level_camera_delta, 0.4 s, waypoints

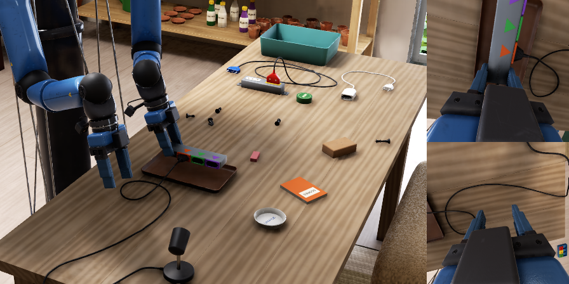R -210 852 1408, 23 94 -26, -47 -12 -87, 60. L -92 908 1668, 32 93 -15, -43 0 -90, 43. Base. Camera 970, 1 47 88, 100 -2 0

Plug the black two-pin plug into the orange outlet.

R500500500 L493521502500500500490 B500500500
